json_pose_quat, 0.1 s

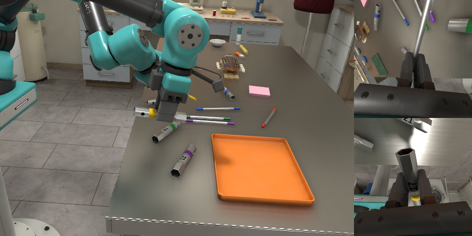R 737 -223 149, -19 -8 -98, 36 -93 1, 20. L 703 15 120, 43 52 -73, -47 -57 -68, 7. Camera 847 -890 497, -10 88 -47, 99 15 6
{"right": {"position": [0.737, -0.223, 0.149], "rotation": [0.023, 0.978, 0.183, -0.102], "gripper": 0.020}, "left": {"position": [0.703, 0.015, 0.120], "rotation": [0.343, -0.876, 0.315, -0.123], "gripper": 0.007}}

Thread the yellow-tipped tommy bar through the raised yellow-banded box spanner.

{"right": {"position": [0.737, -0.224, 0.149], "rotation": [0.023, 0.978, 0.183, -0.101], "gripper": 0.000}, "left": {"position": [0.675, -0.019, 0.133], "rotation": [0.394, -0.818, 0.379, -0.180], "gripper": 0.000}}
